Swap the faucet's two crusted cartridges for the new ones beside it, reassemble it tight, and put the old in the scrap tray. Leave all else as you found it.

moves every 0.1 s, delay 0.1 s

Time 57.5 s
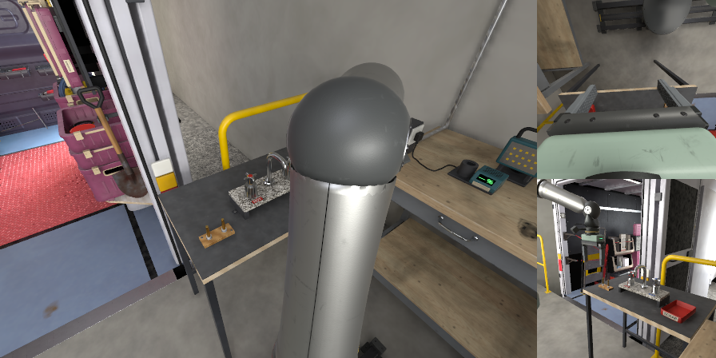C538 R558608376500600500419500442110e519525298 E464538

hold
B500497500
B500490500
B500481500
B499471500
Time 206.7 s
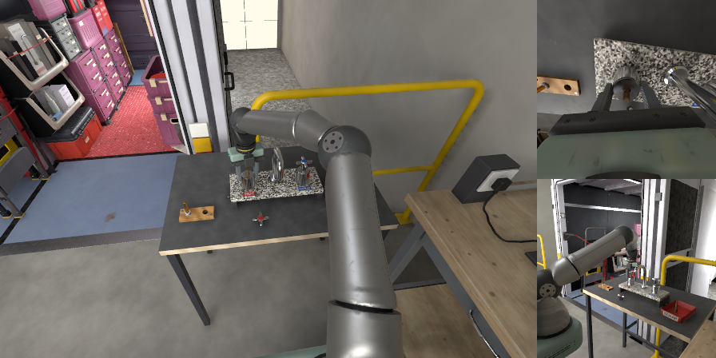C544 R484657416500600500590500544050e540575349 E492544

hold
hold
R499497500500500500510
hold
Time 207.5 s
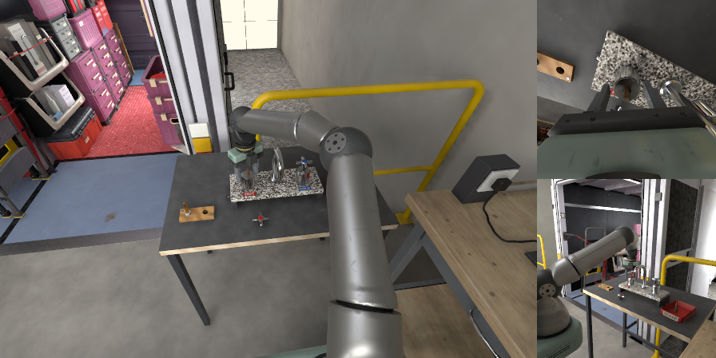C544 R484656417500600500580500560060e540576349 E492544

R500503500500545500500
R500503500500554500500
R500500500500555500500
R500500500500556500500
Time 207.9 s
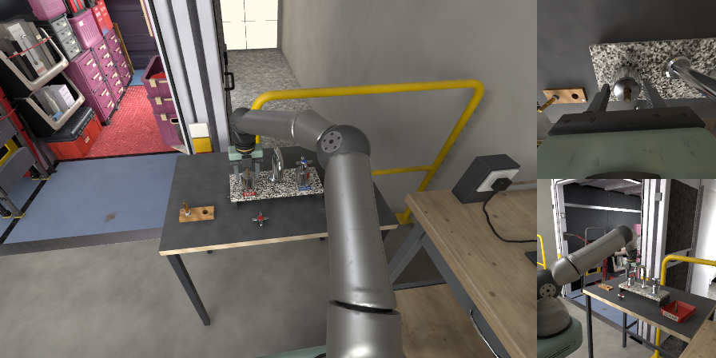C544 R484657416500600500600500506060e538574348 E492544

R500500500500556500500
R500500500500556500500
R500499500500556501500e492494497
R500500500500555500500
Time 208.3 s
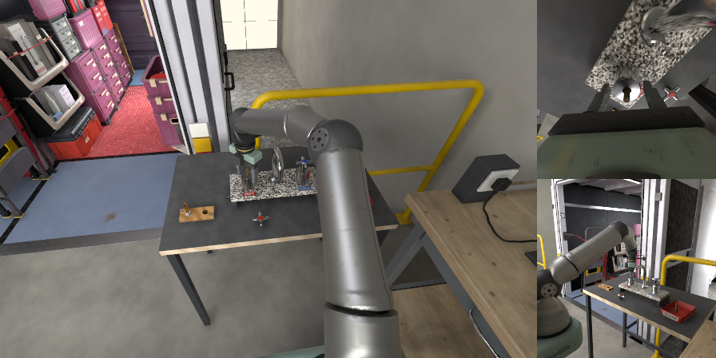C544 R484657417500600500569500428060e533569346 E492544

R501500500500555500500
R499500500500555500500
R501500500500556500500
R500500500500556500500
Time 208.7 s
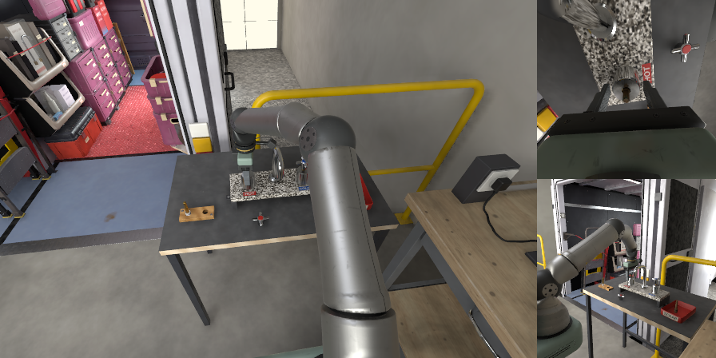C544 R484657416500600500502500400060e528566344 E492544

R500500500500555500500
R500499500500555500500
R500499500500556501500
R500500500500556501500e491497497
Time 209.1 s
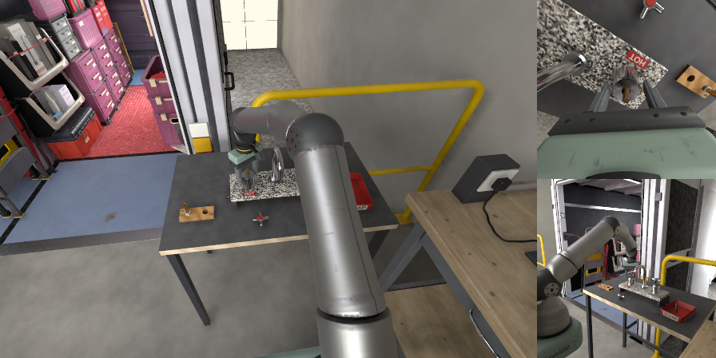C544 R484657417500600500425500433060e522564342 E492544

R500500500500555500500
R500500500500555500500
R500500499500555500500
R501500500500555500500
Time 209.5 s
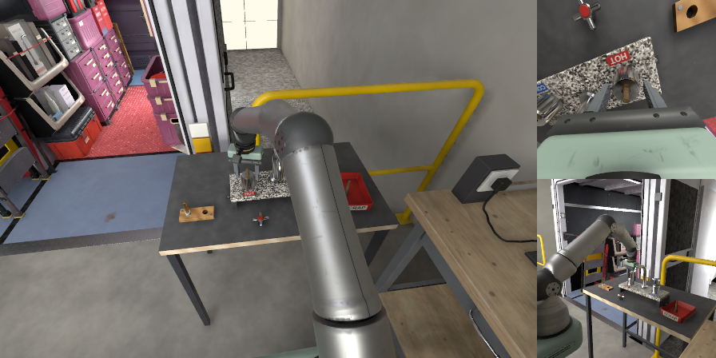C544 R484657417500600500403500524060e517563340 E492544

R500500500500556500500
R500500500500556500500
R500500500500555500500
R500500500500555500500
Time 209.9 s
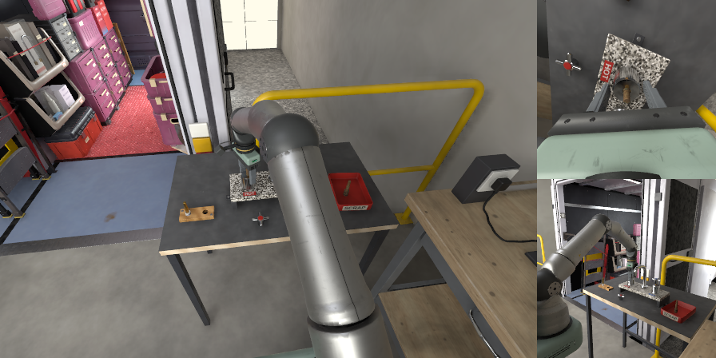C544 R484657416500600500446500584060e510562338 E492544

R500501500500555500500
R500500500500555500500
R500500500500556500500e490501497
R500500500500556500500
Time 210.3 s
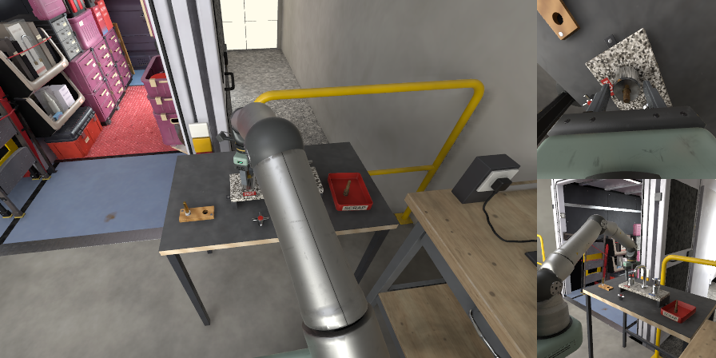C544 R484657416500600500537500593060e504563336 E492544

R500500500500553500500
R499500500501540500500
R500500500501525500460
R501500500500512500460
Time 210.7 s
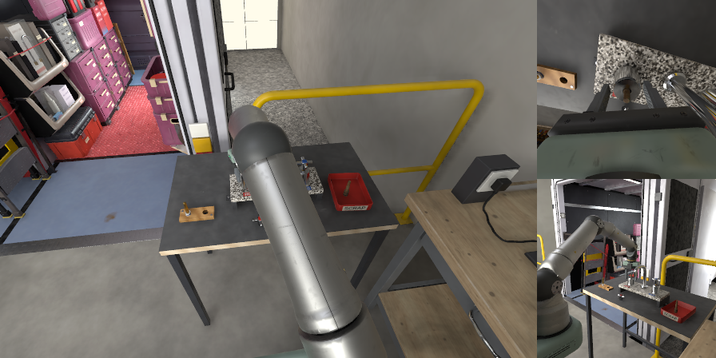C544 R484657416500600500591500541060e499564334 E492544

R500500500500503500460
R500500500500500500490
R500500500500495500490
R500500500500475500490
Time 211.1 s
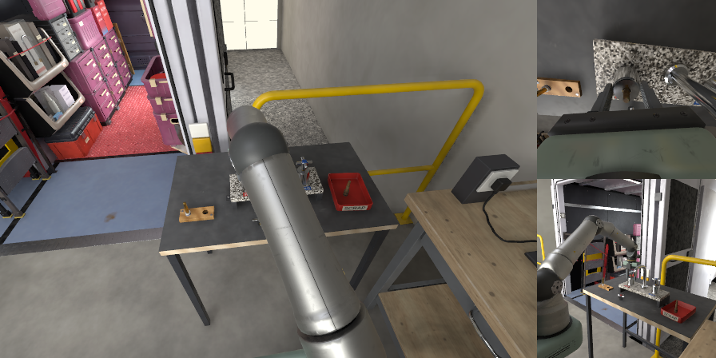C544 R484657417500600500595500531050e498564334 E492544

R500499500500454500500
R500499500500445500500
R500499500500443500500
R500499500500443500500
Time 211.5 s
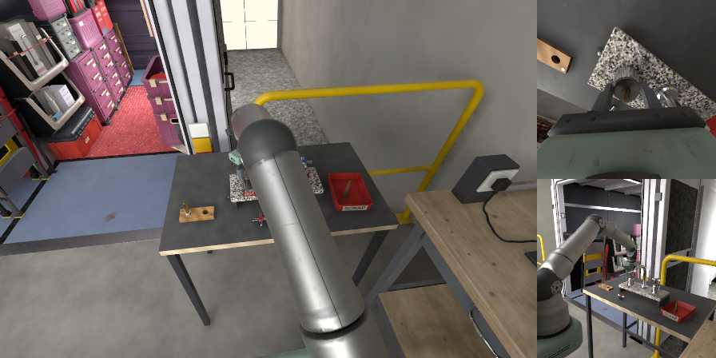C544 R484657416500600500562500579050e503563335 E492544

R500499500500443500500
R499499500500443500500
R499499500500444500500
R499499500500443500500
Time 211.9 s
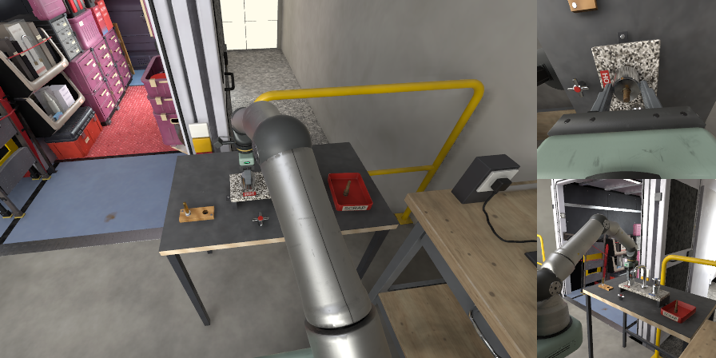C544 R484657416500600500478500598050e509562337 E492544

R500499500500443500500
R500499500500443500500e517502505
R499498500500443500500
R499498500500444500500
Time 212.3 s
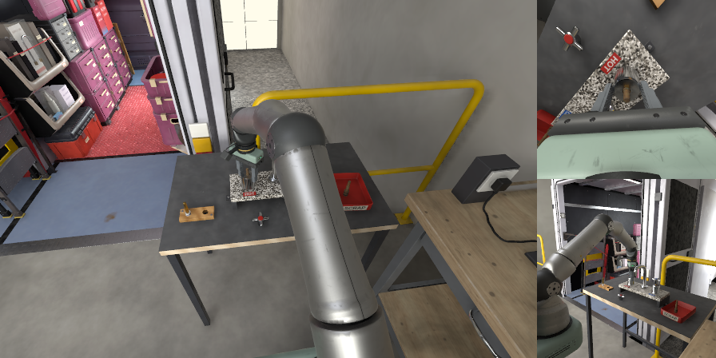C544 R484657417500600500411500545050e515562339 E492544

R499498500500443500500
R499498500500443500500
R499498500500443500500
R499498500500443500500
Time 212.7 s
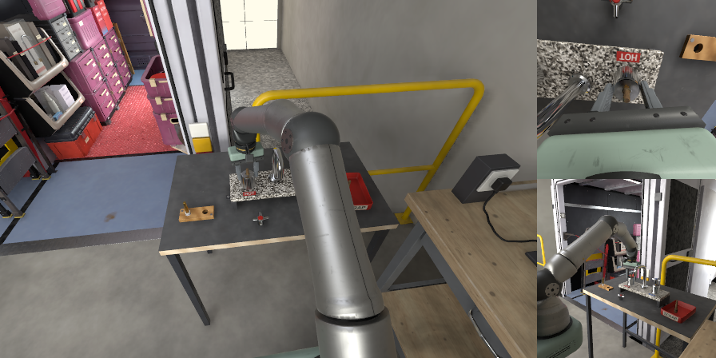C544 R484657416500600500408500460050e521563341 E492544

R499498500500443500500
R499498500500444500500e515506506
R499498500500443500500
R499498500500443500500
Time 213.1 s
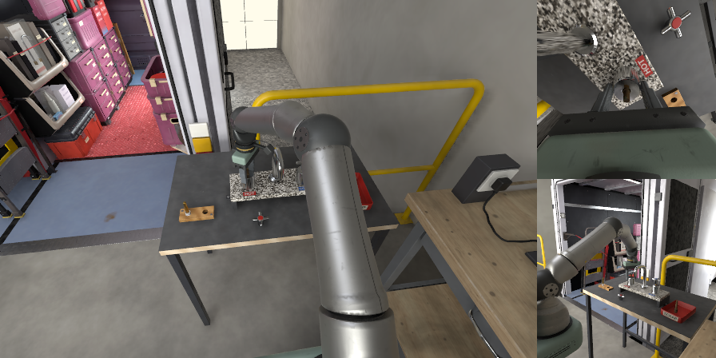C544 R484657416500600500472500404050e527566344 E492544

R499498500500443500500
R499498500500443501500
R499498500500443501500
R499498500500443500500
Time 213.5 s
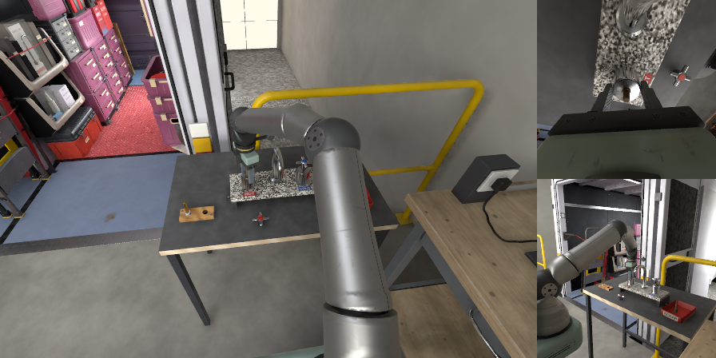C544 R484657416500600500556500417050e532569346 E492544

R499498500500443500500
R499498500500443500500e512510505
R499497500500443500500
R499497500500443500500
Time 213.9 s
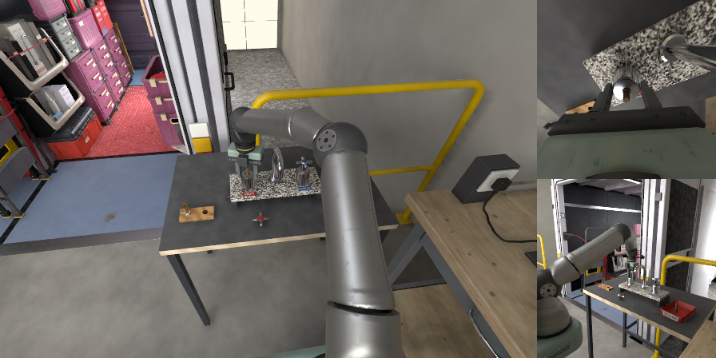C544 R484657416500600500600500490050e537573348 E492544

R499497500500447500500
R499497500500467500500
hold
hold
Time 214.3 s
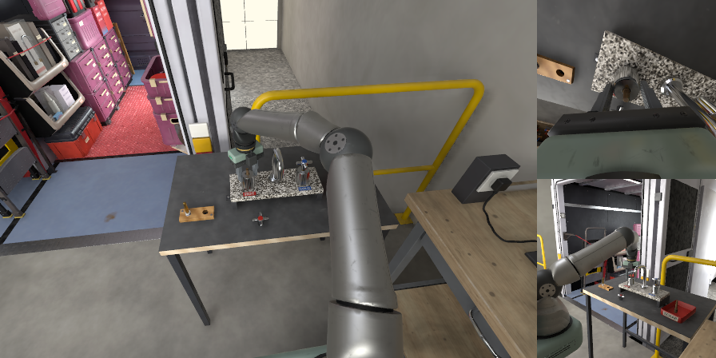C544 R484657416500600500581500558050e540576349 E492544

hold
R499497500500500500510
R499497500500500500509
hold
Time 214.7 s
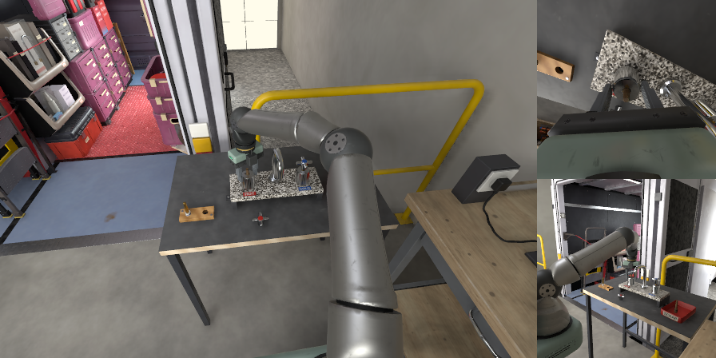C544 R484657416500600500580500559052e540576349 E492544

hold
R500502499500513500500
R500503499500536500500
R500503500500551500500e494495497
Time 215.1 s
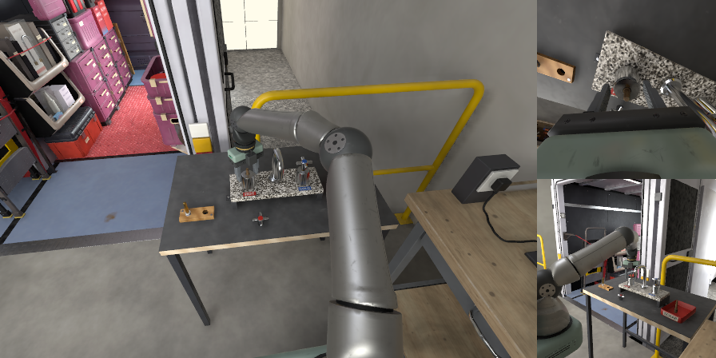C544 R484656417500600500585500553059e540575349 E492544

R500501500500555501500
R500500500500556500500
R500499500500556500500
R500501500500555500500
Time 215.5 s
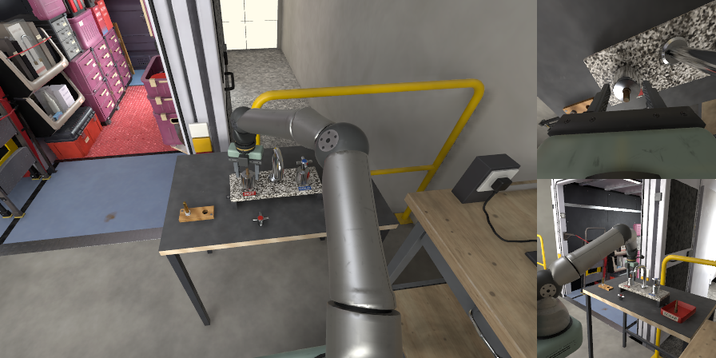C544 R484657417500600500596500474059e536572347 E492544

R501500500500556500500
R500500500500556500500
R500499500500555500500e491494497
R500500500500555500500
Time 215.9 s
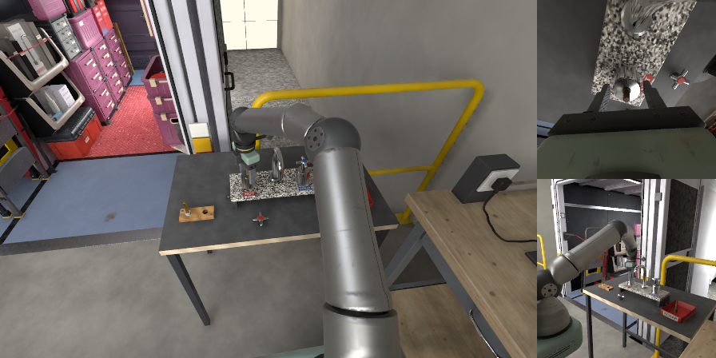C544 R484657417500600500543500410059e531568345 E492544

R500500500500556500500
R500500500500556500500
R500500500500555501500
R500500500500555501500
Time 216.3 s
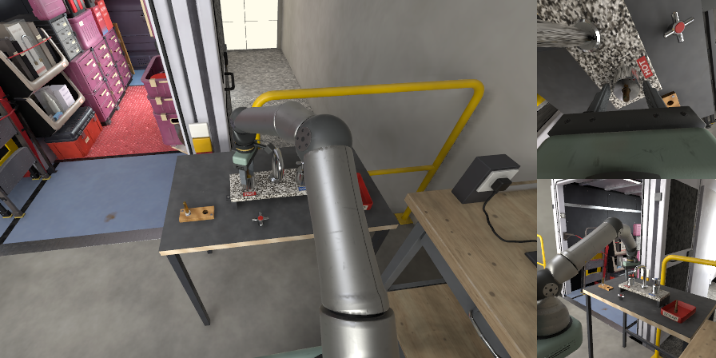C544 R484657417500600500459500409059e526565343 E492544

R500499500500555500500
R500500500499556500500
R500500500499556500500
R500500500500555500500
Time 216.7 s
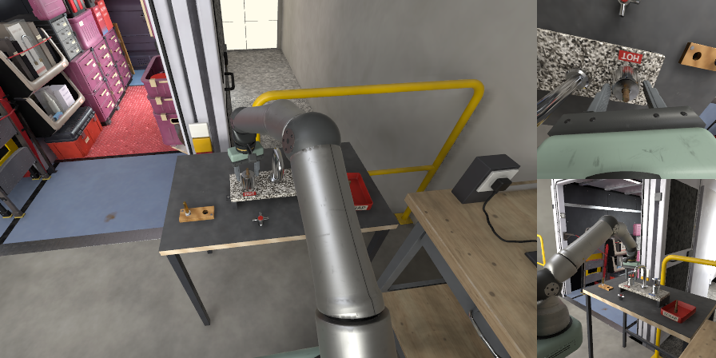C544 R484657417500600500404500471059e520563341 E492544

R500500500500555500500e489498496
R500500500500555500500
R500500500500556500500
R499500499500555500500
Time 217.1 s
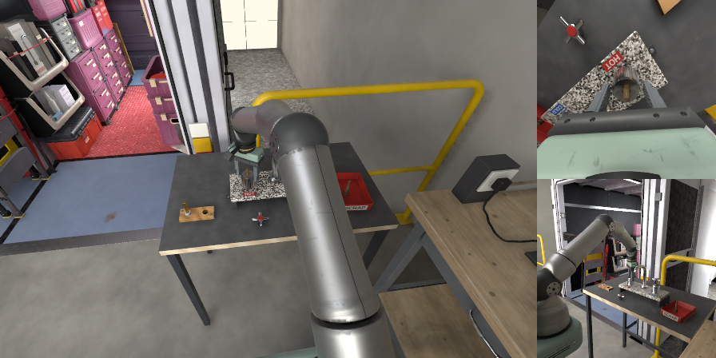C544 R484657417500600500415500553059e514562339 E492544

R500500500500555500500
R501500500500556500500
R500500500500556500500
R500500500500555500500
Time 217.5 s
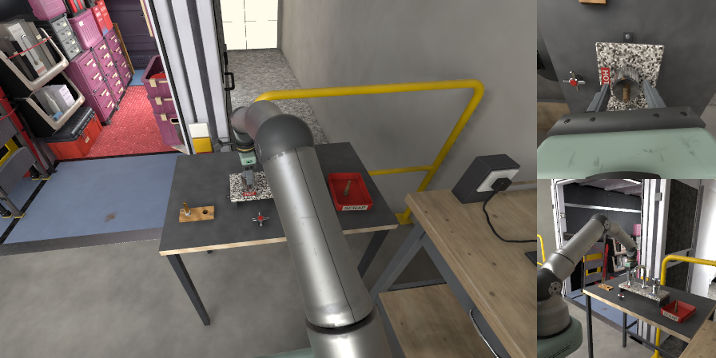C544 R484657417500600500485500599059e508562337 E492544

R500500500500555500500e490501497
R500500500500556500500
R500500500500556500500
R500500500500547500500
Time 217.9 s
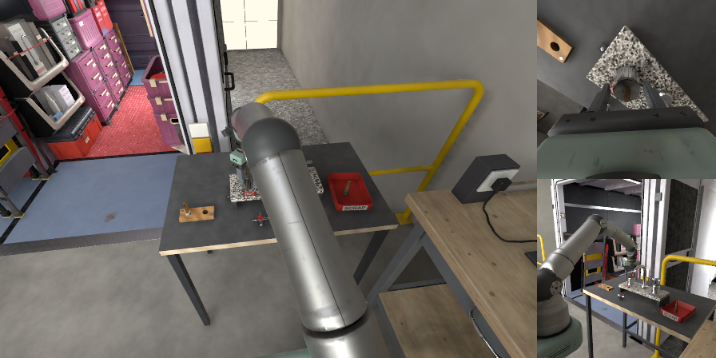C544 R484657417500600500566500575059e503563335 E492544

R500500500500532500500
R500500500500517500460
R500500500500507500460
R500500500500501500460
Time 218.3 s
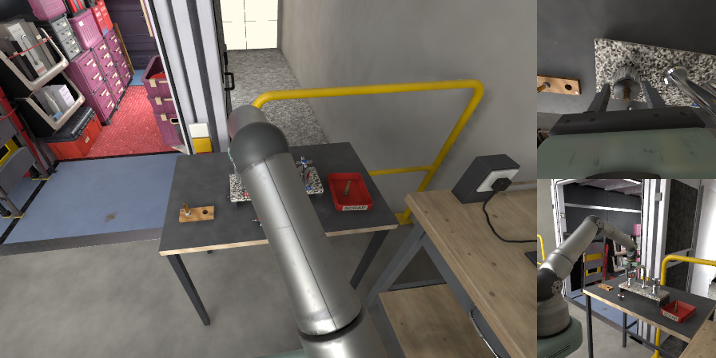C544 R484657417500600500595500533054e499564334 E492544

R500500500500499500490
R500500500500487500490
R500500500500464500490
R500499500500448500500
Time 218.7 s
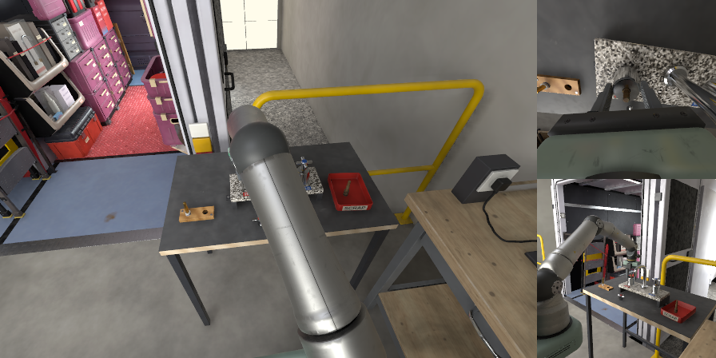C544 R484657417500600500592500539050e499564334 E492544

R500499500500443500500
R500499500500443500500
R500499500500443500500
R500499500500443500500
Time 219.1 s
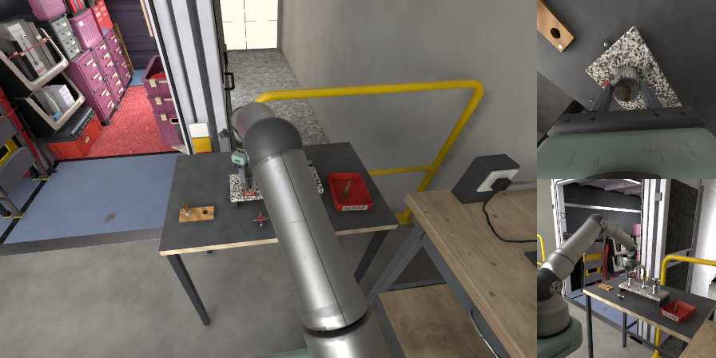C544 R484657417500600500533500595050e505562336 E492544

R500499500500443500500
R500499500500443500500
R500499500500443500500e517500505
R500499500500444500500
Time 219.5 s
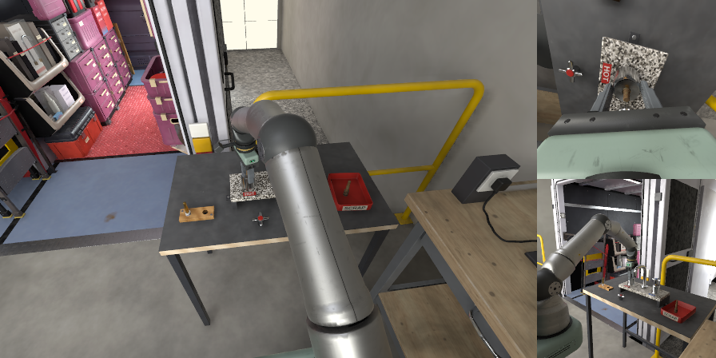C544 R484657416500600500457500591050e511562338 E492544

R500499500500444500500
R499499500500443500500
R499499500500443500500
R499498500500443500500
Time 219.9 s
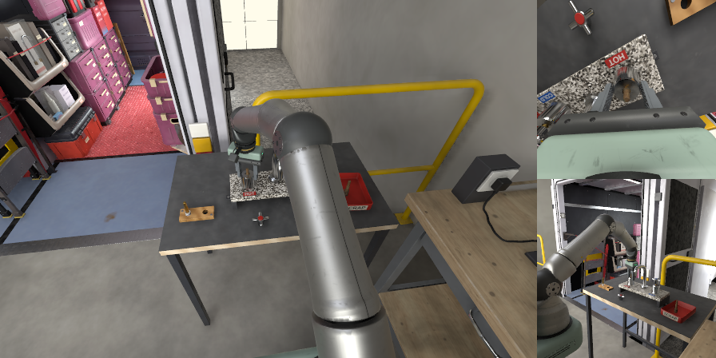C544 R484657416500600500401500514050e518562340 E492544

R499498500500443500500
R499498500500443500500
R499498500500443500500
R499498500500443500500
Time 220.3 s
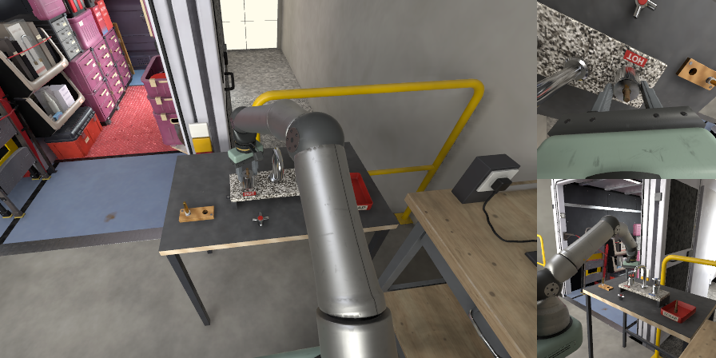C544 R484656416500600500426500433050e523564342 E492544

R499498500500444500500e515507506
R499498500500443500500
R499498500500443500500
R499498500500443500500
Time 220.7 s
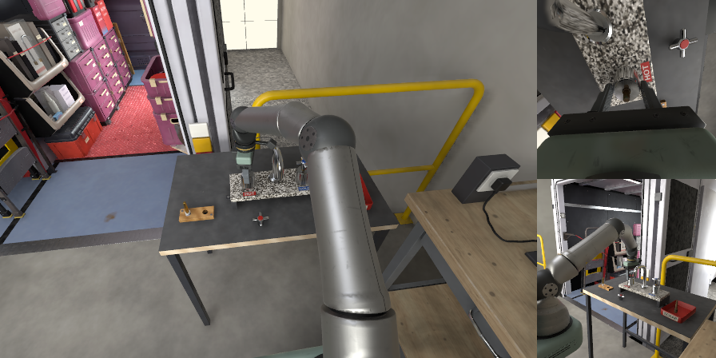C544 R484656416500600500504500400050e529567344 E492544

R499498500500443500500
R499498500500443500500
R499498499500443500500
R499498499500443500500
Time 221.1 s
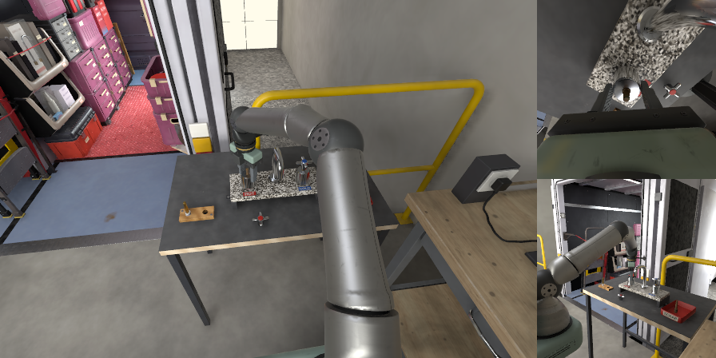C544 R484656417500600500580500440050e534570346 E492544

R499498499500443500500e511511506
R499498500500443500500
R500500500499443500500
R500500500500457500500
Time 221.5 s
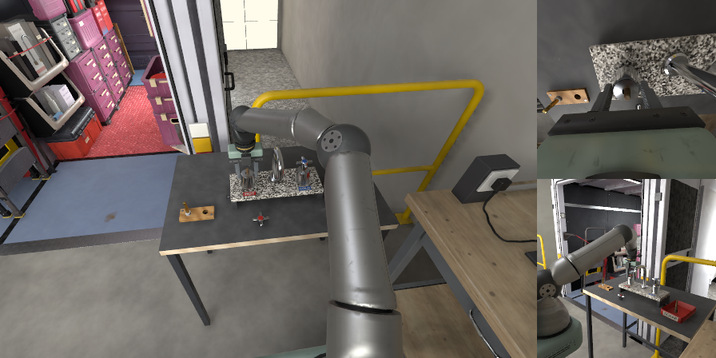C544 R484656416500600500597500523050e539574348 E492544

R501501500500480500500
R500500500
hold
hold
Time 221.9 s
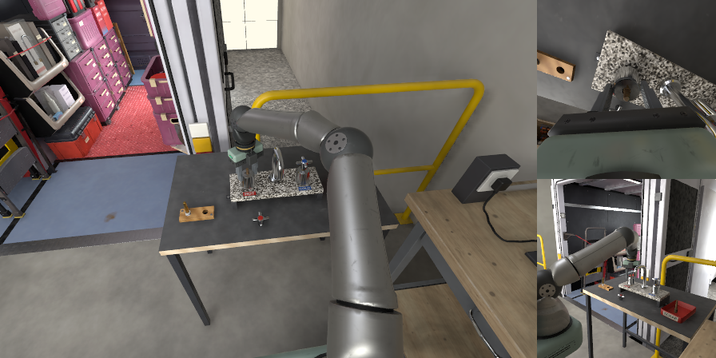C544 R484656417500600500580500559050e540576349 E492544

R500487500
R500473500500503500500
R501464499500521500500
R500460499500539500500
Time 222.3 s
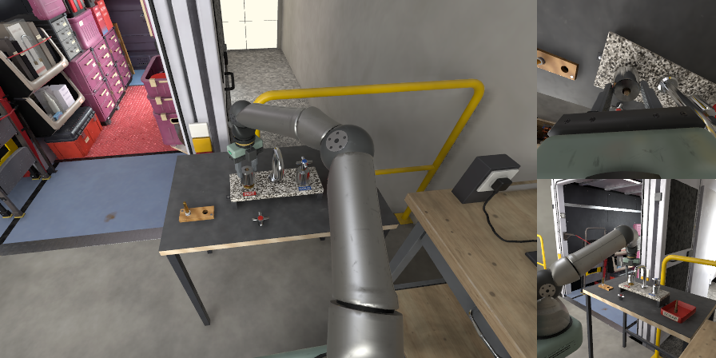C544 R484650417500600500582500558050e540573348 E492544

R498458498500548500500e491479489
R496459495500551500500e490480489
R490468487499552500500
R481477477500552500500
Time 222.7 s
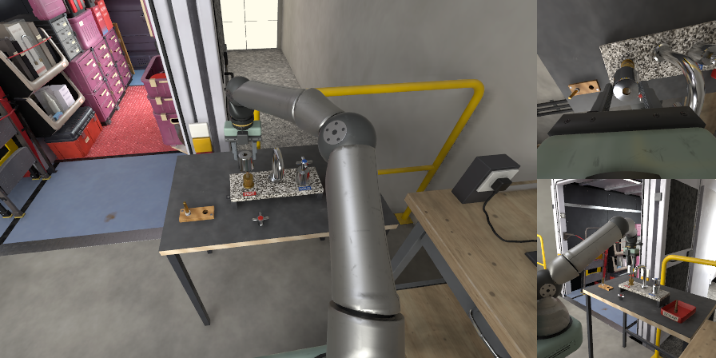C544 R484634416500600500600500503050e537564343 E492544

R474492468500551500500
R470505462500551500500
R469515461499552500500
R469520461499552500500
